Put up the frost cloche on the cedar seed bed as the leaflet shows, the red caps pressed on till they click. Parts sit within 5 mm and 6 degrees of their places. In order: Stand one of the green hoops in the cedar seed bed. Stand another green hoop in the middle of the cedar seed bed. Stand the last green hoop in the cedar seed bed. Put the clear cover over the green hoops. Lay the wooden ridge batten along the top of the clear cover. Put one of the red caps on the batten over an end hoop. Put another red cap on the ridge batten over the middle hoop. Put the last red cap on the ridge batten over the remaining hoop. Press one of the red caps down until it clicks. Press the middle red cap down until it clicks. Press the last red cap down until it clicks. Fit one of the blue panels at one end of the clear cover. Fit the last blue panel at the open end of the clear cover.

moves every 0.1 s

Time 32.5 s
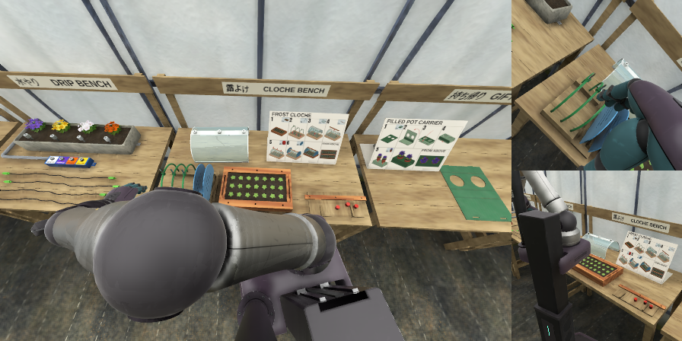C559 R402645300500600500479500598096t515488623i521606624m504606625r487607622l472604602e483544256

R501499500
R501501500
R501505500e499507500
R502513500e499514500
R502520500e499522500
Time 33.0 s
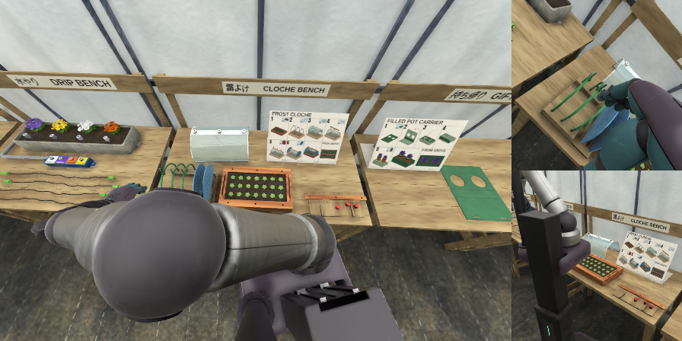C559 R402646300500600500479500598096t515488623i521606624m504606625r487607622l472604602e482544256

R502527500e498527499
R501531500e496530499
R501531500e497530499
R501530500e497530499
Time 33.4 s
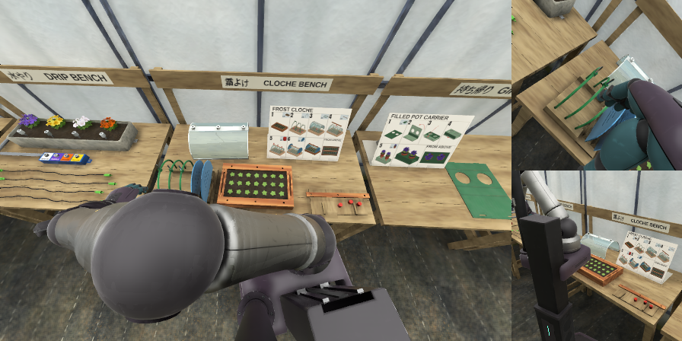C559 R402647300500600500479500598096t515488623i521606624m504606625r487607622l472604602e482545256

R501529500e498529500
R501527500e499528500
R501526500e499528500
R501526500e499528500
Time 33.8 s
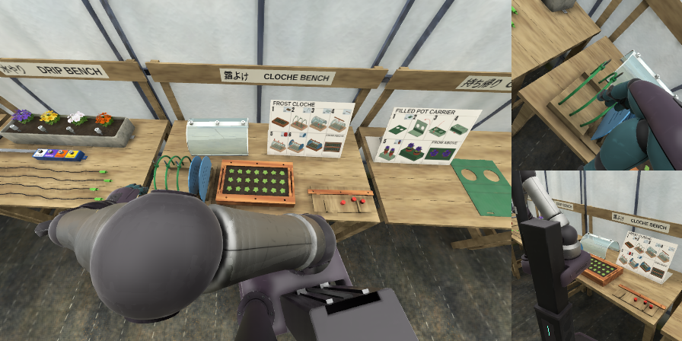C559 R402647300500600500479500598096t515488623i521606624m504606625r487607622l472604602e482545256

R501526500e499528500
R501527500e499528500
R501526500e499528500
R502526500e499528500
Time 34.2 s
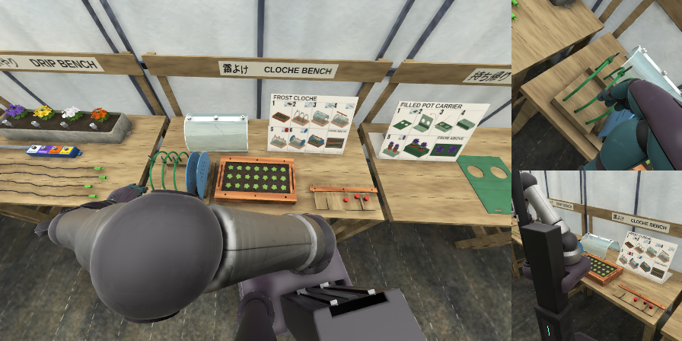C559 R402647300500600500479500598096t515488623i521606624m504606625r487607622l472604602e482545256

R502526500e500528500
R502526500e500528500
R501526500e500528500
R501522500e501527500
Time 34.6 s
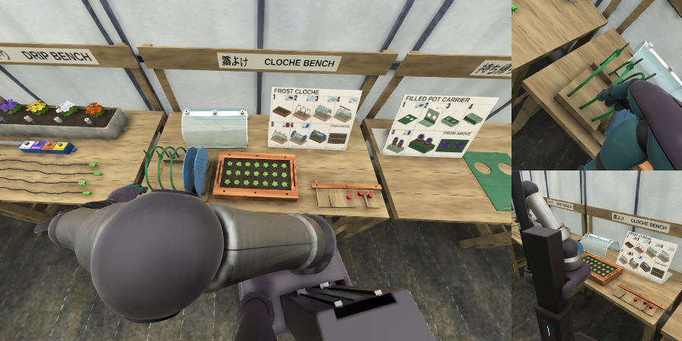C559 R402647300500600500479500598096t515488623i521606624m504606625r487607622l472604602e482545256

R501516499e502522501
R501509500
hold
R501501500
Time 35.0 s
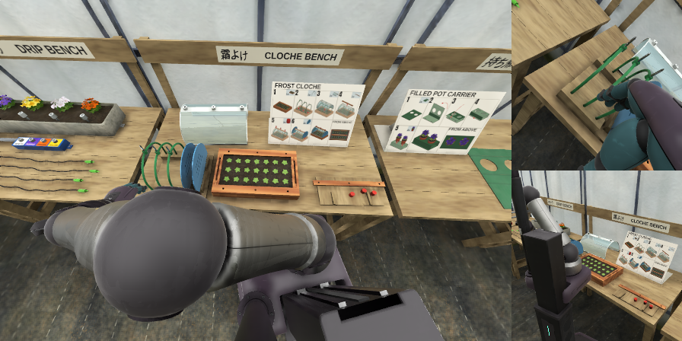C559 R402645300500600500479500598096t515488623i521606624m504606625r487607622l472604602e483544256

hold
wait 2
Ri501500500r500492501l500499501
Ri502500500m501500500r500462496l502480507
Rm502500500r502437471l505448499
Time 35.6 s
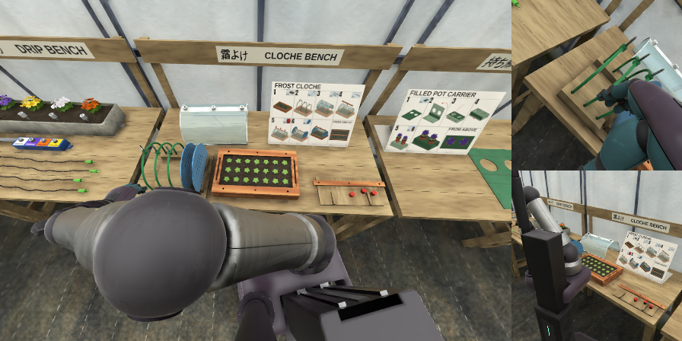C559 R402645300500600500479500598096t515488623i522605624m504606625r487595623l472600605e483544256

Rm502500500r502445450l507437472
Ri501500500r502471450l505457452
Rr501494471
Rl500500480
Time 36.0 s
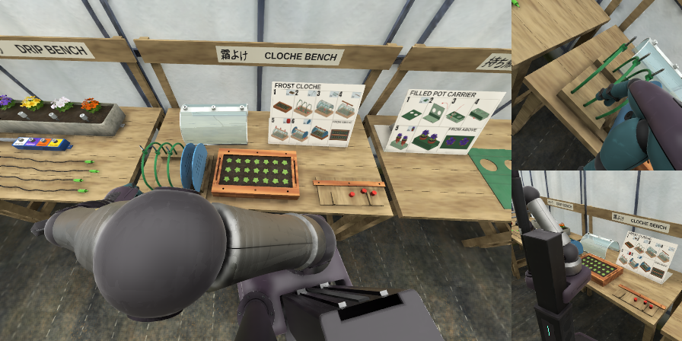C559 R402645300500600500479500598096t515488623i524605624m506606625r489540569l478538565e482544256

Rr501501497
R502497504500498500500t500511501i500485501m500488500l501500498
R504493511500495500500t500512501
R507487520500490500500t500513501i500487500m500488500
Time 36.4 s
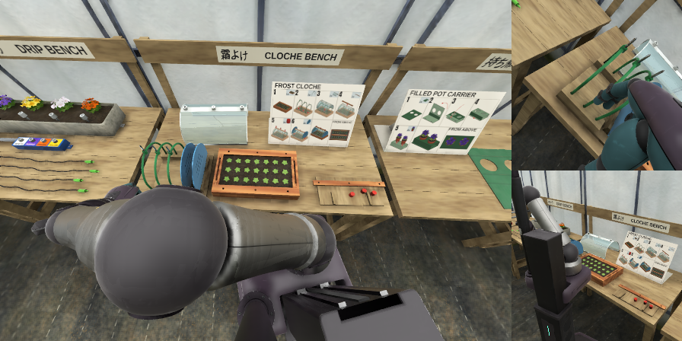C559 R402645301500600500477500597084t515496624i524593626m506597625r490540566l479539560e483544257

R509482529500485500500t500512500i500490500m500488500
R510479534500480500500t500513500i500488500m500488500
R510477535500477501500t500512500i500488500m500488500
R510477534500476501500t500511500i500489500m500488500
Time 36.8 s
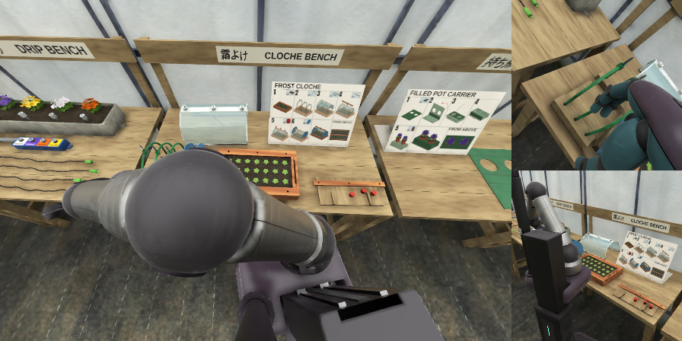C559 R404639310500600500458500591056t515511624i524580626m506584625r491541566l479539560e490539264

R511478533500476501500t500511500i500488500m500488500
R510479533500476500500t500510500i500495500m500488500
R510480533500476500500t500509500i500495500m500495500
R510481533500476500500t500503500m500496500
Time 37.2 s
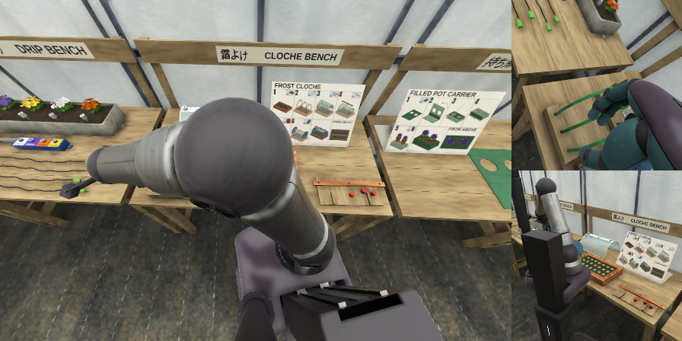C559 R407632321500600499435501576033t515522624i524571626m506570626r491541566l479539560e498534274

R510482534500476500500i500499500m500499500
R510483535501476501500t500506499i500496499m500495499r500500499l500500499
R510484535501476501500t500501500i500499500m500499500r499500500
R511487536501476501500t501509498i500495499m500496498r500500499l500500499
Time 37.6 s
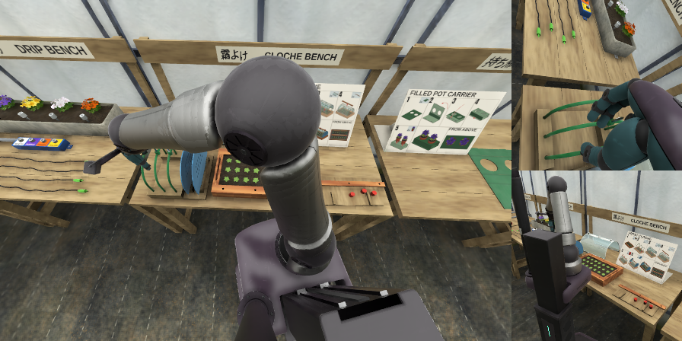C559 R410627332500600500418500557025t515527624i524567625m506567625r490540566l479539559e505533285

R512490537500476500500t500499500i500501500m500501500r499500500l500500501
R512495538500476500500
R512499539500476500500r500500501
R512506539500476501500
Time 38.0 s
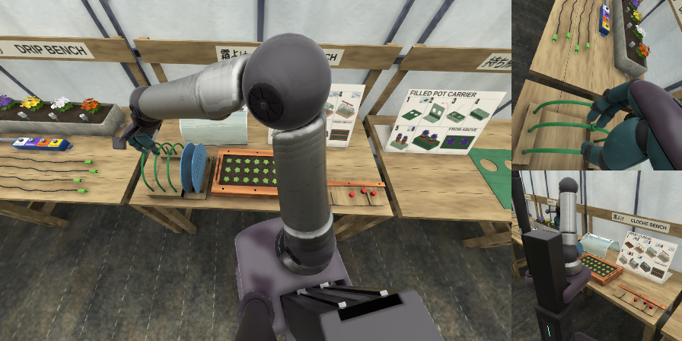C560 R413625344501600500405501533026t515526624i524568625m506568625r490540566l479539560e510535300

R512513539500476501500
R510518533500479501500l500500499
R508520525500483501500
R505517514500489501500
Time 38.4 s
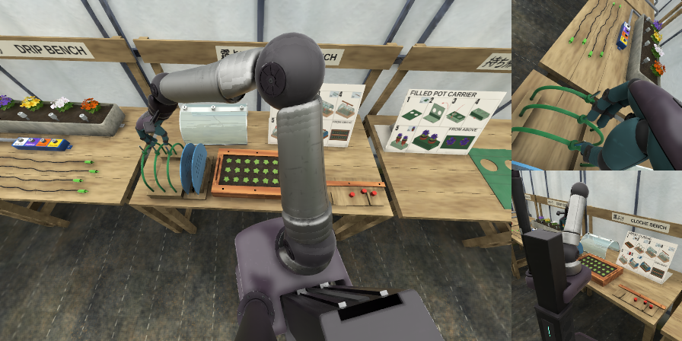C560 R416630355500600500400500509027t515526624i524568625m506568625r490540566l478539560e514542315

hold
R503504502
hold
R502500500
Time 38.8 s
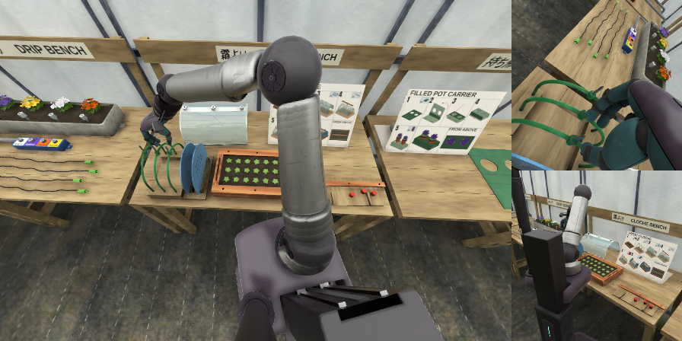C560 R417633357500600500400500504027t515526624i524568625m506568625r490540566l478539559e514545319

hold
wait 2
R502499498
hold
hold
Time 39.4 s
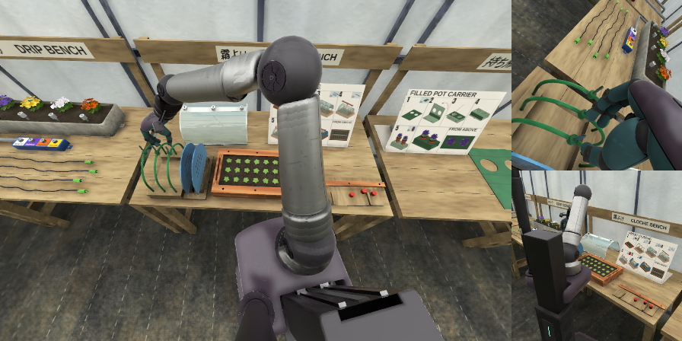C560 R417633357500600500400500504027t515526624i524568625m506568625r490540566l478539559e514545319

hold
R502499499
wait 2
R502509500
R501520501
R501534501
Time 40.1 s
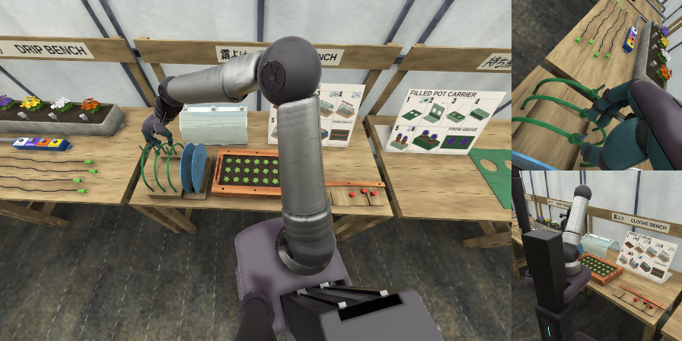C560 R417635357500600500400500504027t515526624i524568625m506568625r490540566l478539559e514545320

R501541500t500504500i500496500m500497500
R501539499i500499500m500499500r500500499
R502531499t500503500i500497500m500497500
R501518499t500502500i500499500
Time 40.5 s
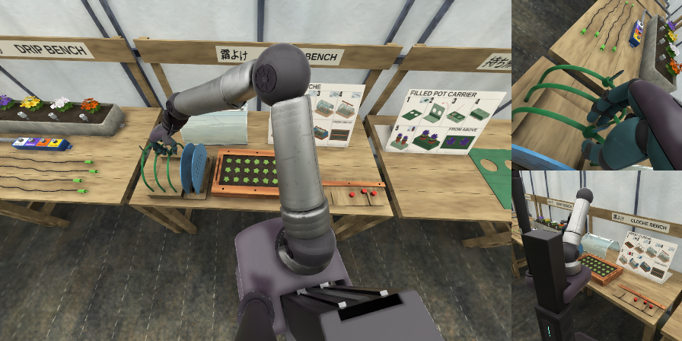C560 R417648358500600500400500504022t515529624i524566625m506566625r490540566l478539559e512550325

Rt500502500r500500497l501500498
R501502499t500503500i500499500m500498500l501500497
Ri500496500m500496500r500500501l500500501
Rt500503500m500496500l500500502
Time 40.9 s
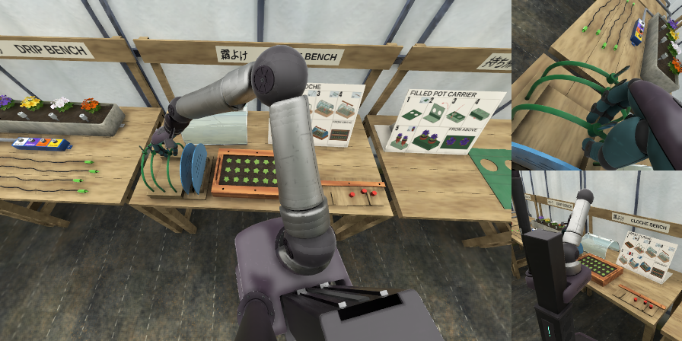C560 R417650358500600500400500504017t515532624i524564625m506563625r490540564l479539557e512551326

Rt500503500i500496500m500496500
Rt500503500i500496500m500496500
Rt500503500i500496500m500496500
Rt500499500i500495500m501500500
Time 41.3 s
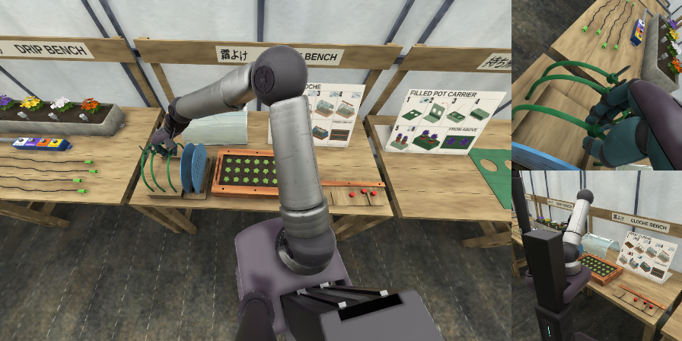C560 R417650358500600500400500504010t515534624i524559625m506559625r490540566l479539560e512551326

Rt500503499i500499499m500499499
Rt500505498r500500498l500500498
Rm500497499r500500497
Rt500505499i499499500l501500497
